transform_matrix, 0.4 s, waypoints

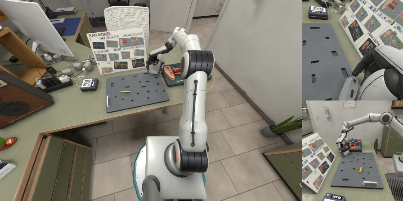R 693 132 51, -34 12 -93, 44 90 -5, 58, tips 21 12 176, 21 121 178, 9 62 105, -14 57 94, -31 56 84. Camera 14 156 602, 56 0 -83, 0 -100 0
matrix: -0.828 0.442 -0.344 0.693 0.429 0.896 0.119 0.132 0.360 -0.049 -0.931 0.051; gripper: 0.058; thumb: 0.021 0.012 0.176; index: 0.021 0.121 0.178; middle: 0.009 0.062 0.105; ring: -0.014 0.057 0.094; little: -0.031 0.056 0.084

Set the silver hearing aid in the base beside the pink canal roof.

matrix: -0.829 0.443 -0.342 0.693 0.429 0.895 0.119 0.132 0.358 -0.048 -0.932 0.048; gripper: 0.034; thumb: 0.022 0.023 0.177; index: 0.021 0.111 0.178; middle: 0.008 0.062 0.105; ring: -0.014 0.057 0.093; little: -0.030 0.056 0.084
